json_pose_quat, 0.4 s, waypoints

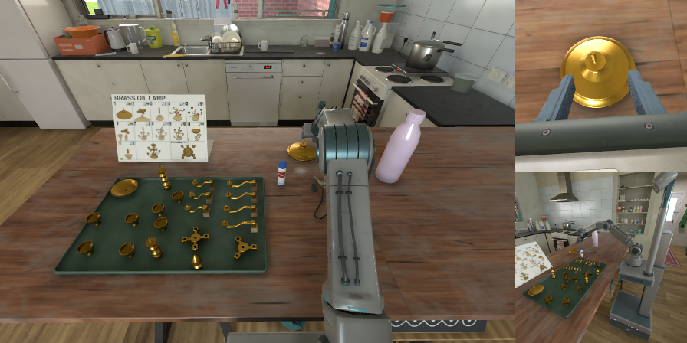R 857 -89 1021, 70 1 -71, 2 -100 0, 60. Base. Camera 9 150 1543, 76 0 -65, -1 -100 0
{"arm": {"position": [0.857, -0.089, 1.021], "rotation": [0.004, -0.926, -0.008, -0.378], "gripper": 0.060}, "base": [0.000, 0.000, 0.000]}

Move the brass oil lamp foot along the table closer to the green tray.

{"arm": {"position": [0.868, -0.088, 0.994], "rotation": [0.003, -0.921, -0.009, -0.389]}}
